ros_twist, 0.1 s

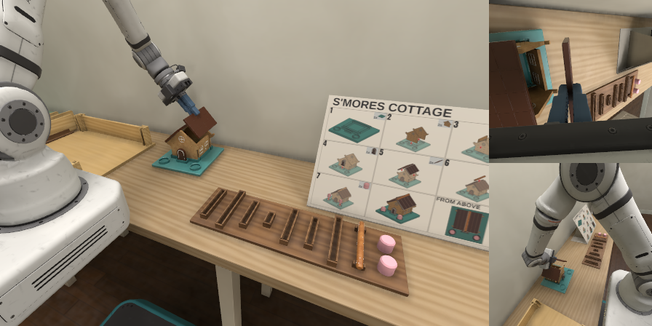R 530 -39 174, 4 -64 -77, 4 -76 64, 6. Camera -109 -502 448, 78 35 -52, 40 -92 -1

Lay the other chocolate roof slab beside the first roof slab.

twist: {linear: {x: 0.013, y: 0.031, z: -0.031}, angular: {x: 0.00, y: 0.00, z: 0.00}}
gripper: {position: 0.005}
